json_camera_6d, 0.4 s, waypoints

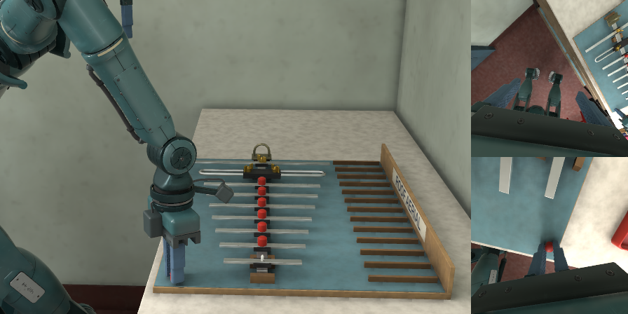R -100 188 1040, -1 94 34, 46 31 -83, 15. L -279 -292 1455, 0 94 34, 64 26 -72, 110. Base. Camera 564, 0 -94 -34
{"right": {"position": [-0.100, 0.188, 1.040], "rotation": [0.889, -0.147, 0.434, 0.458, 0.309, -0.833], "gripper": 0.015}, "left": {"position": [-0.279, -0.292, 1.455], "rotation": [0.767, -0.218, 0.603, 0.641, 0.265, -0.720], "gripper": 0.110}, "base": [0.000, 0.000, 0.000]}

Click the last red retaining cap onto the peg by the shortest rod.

{"right": {"position": [-0.092, 0.170, 1.035], "rotation": [0.889, -0.148, 0.434, 0.459, 0.309, -0.833], "gripper": 0.000}, "left": {"position": [-0.279, -0.292, 1.455], "rotation": [0.767, -0.218, 0.603, 0.641, 0.265, -0.720], "gripper": 0.110}, "base": [0.000, 0.000, 0.000]}
